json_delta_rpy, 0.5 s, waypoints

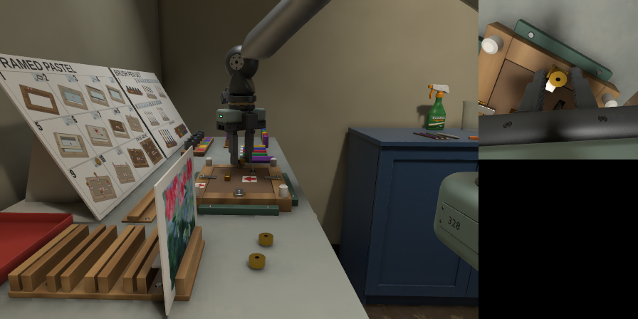R 404 -407 44, 0 0 -100, -83 -56 0, 30. Base. Camera 392 326 219, 2 -97 -23, -100 -2 0

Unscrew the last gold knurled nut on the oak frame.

{"arm": {"position": {"x": 0.3, "y": 0.2, "z": -0.1}, "rotation": {"roll": 0.1, "pitch": 0.0, "yaw": -65.8}}}
